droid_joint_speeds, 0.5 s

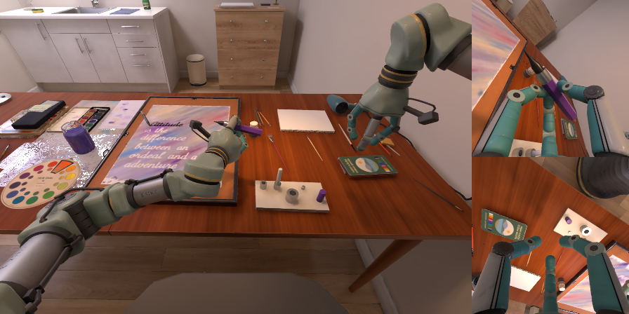R joints 103 48 -88 85 -128 128 85, 536 -325 980, 0 0 -100, 5 100 0, 34, tips 0 -25 146, 22 13 147, -22 13 147. L joints 60 23 -71 116 16 -84 -92, 623 -4 953, 94 -30 -15, 11 -14 98, 10, tips 0 20 146, 5 -8 143, -7 -8 142. Torso joints 267. Base. Head 0 42. Camera 110 -1 1309, 74 0 -67, 0 -100 0

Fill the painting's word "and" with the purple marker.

[0.00, 0.00, 0.00, 0.00, 0.00, 0.00, 0.00, 0.76, 0.000, 0.000, 0.000, 0.000, 0.000, 0.000, 0.000, 0.000, 0.000, -0.07, 0.04, 0.69, -0.43, 0.85, -0.04, 0.71, 1.00, 0.000, 0.000, 0.000, 0.000, 0.000, 0.000, 0.000, 0.000, 0.000, 0.000, 0.000, 0.000, 0.000, 0.00, 0.00]
